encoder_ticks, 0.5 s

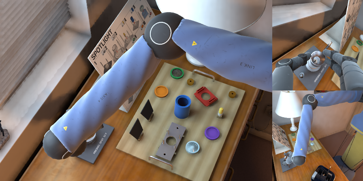R joints 88 10 -130 71 -81 -25 -61, 916 -267 887, 30 -65 -70, -80 -57 19, 38, tips 0 -31 177, 15 26 177, -15 32 178. Torso joints 859. Base. Camera 406 408 2222, 24 -53 -81, -92 -39 -1
3044,2167,571,2857,1124,1764,1358,38,0,-31,177,15,26,177,-15,32,178,859,0,0,2048

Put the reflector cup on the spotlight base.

3031,2164,567,2844,1138,1754,1358,23,0,-27,176,15,26,177,-15,24,176,859,0,0,2048
